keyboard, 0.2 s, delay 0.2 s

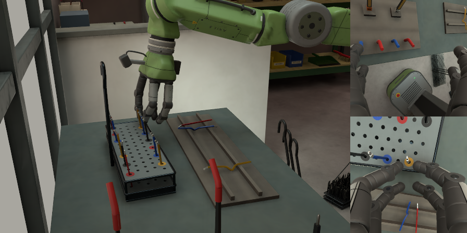R -67 326 830, -20 98 -9, -43 0 90, 13, tips 18 -15 147, 18 14 146, -18 14 147, -18 -14 147. L 293 254 366, -49 81 33, -7 -41 91, 126, tips 18 74 147, 18 -74 147, -18 -74 147, -18 74 147. Base. Camera 394, -1 37 93, 100 3 0

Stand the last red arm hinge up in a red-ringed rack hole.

R> d39 r6 w24 i4 e1 l8 x6 thumb 0 2 0 index 0 -2 0 middle 0 -3 -1 ring 0 2 0
